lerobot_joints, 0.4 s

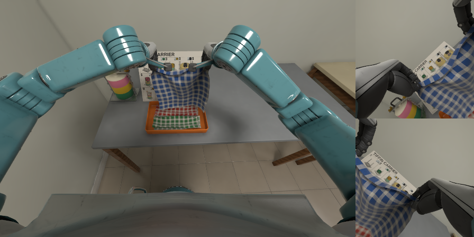R joints 67 25 -52 117 18 -99 57, 551 -105 342, 35 0 -94, 94 -1 35, 0, tips 17 49 121, 23 56 126, 4 50 123. L joints 82 30 -70 115 28 -92 71, 554 94 342, 35 0 -94, -94 1 -35, 0, tips 17 -47 122, 22 -58 127, 5 -49 123. Torso joints 347. Base. Head 0 55. Camera 127 2 612, 57 0 -82, 0 -100 0
{"right_j1.pos": 66.8, "right_j2.pos": 25.4, "right_j3.pos": -52.0, "right_j4.pos": 117.0, "right_j5.pos": 18.5, "right_j6.pos": -98.8, "right_j7.pos": 57.5, "right_grip.pos": 0, "right_thumb_x.pos": 17.2, "right_thumb_y.pos": 48.6, "right_thumb_z.pos": 121.4, "right_index_x.pos": 23.0, "right_index_y.pos": 55.6, "right_index_z.pos": 125.7, "right_middle_x.pos": 4.5, "right_middle_y.pos": 50.2, "right_middle_z.pos": 123.4, "left_j1.pos": 81.8, "left_j2.pos": 30.4, "left_j3.pos": -69.7, "left_j4.pos": 115.2, "left_j5.pos": 28.3, "left_j6.pos": -92.1, "left_j7.pos": 71.0, "left_grip.pos": 0, "left_thumb_x.pos": 17.0, "left_thumb_y.pos": -46.5, "left_thumb_z.pos": 121.9, "left_index_x.pos": 21.8, "left_index_y.pos": -58.0, "left_index_z.pos": 126.6, "left_middle_x.pos": 5.0, "left_middle_y.pos": -48.6, "left_middle_z.pos": 122.9, "t1.pos": 346.5, "forward.pos": 0.0, "left.pos": 0.0, "turn_left.pos": 0.0, "pan.pos": 0.1, "tilt.pos": 55.1}

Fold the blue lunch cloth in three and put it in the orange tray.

{"right_j1.pos": 66.8, "right_j2.pos": 25.4, "right_j3.pos": -52.0, "right_j4.pos": 117.0, "right_j5.pos": 18.5, "right_j6.pos": -98.8, "right_j7.pos": 57.4, "right_grip.pos": 0, "right_thumb_x.pos": 19.0, "right_thumb_y.pos": 68.9, "right_thumb_z.pos": 110.6, "right_index_x.pos": 19.4, "right_index_y.pos": 35.2, "right_index_z.pos": 116.1, "right_middle_x.pos": 4.9, "right_middle_y.pos": 44.1, "right_middle_z.pos": 120.2, "left_j1.pos": 81.8, "left_j2.pos": 30.4, "left_j3.pos": -69.7, "left_j4.pos": 115.2, "left_j5.pos": 28.3, "left_j6.pos": -92.1, "left_j7.pos": 71.0, "left_grip.pos": 0, "left_thumb_x.pos": 19.3, "left_thumb_y.pos": -68.8, "left_thumb_z.pos": 110.1, "left_index_x.pos": 18.9, "left_index_y.pos": -34.0, "left_index_z.pos": 115.2, "left_middle_x.pos": 4.9, "left_middle_y.pos": -44.4, "left_middle_z.pos": 120.5, "t1.pos": 346.5, "forward.pos": 0.0, "left.pos": -0.4, "turn_left.pos": 0.0, "pan.pos": 0.0, "tilt.pos": 55.0}
